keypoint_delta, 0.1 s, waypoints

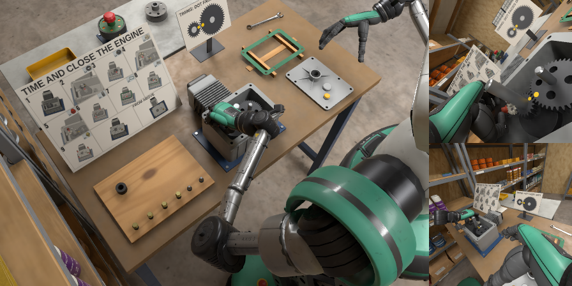R 376 798 772, -31 71 -64, -90 0 44, 96, tips 15 -12 123, 21 106 124, 4 106 125, -13 107 122, -28 104 102. L 9 950 612, -38 92 5, 61 29 -74, 7, tips 17 -31 106, 18 -63 108, 6 -44 75, -10 -40 66, -21 -39 60. Base. Camera 1926, 0 87 50, 100 0 0

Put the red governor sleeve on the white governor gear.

R499499500501500499501501499t500500500i500500500m500500500r500500500 L500506500500500501500500501t500500500i500500500m500500500r500500499l501500499 B500500500
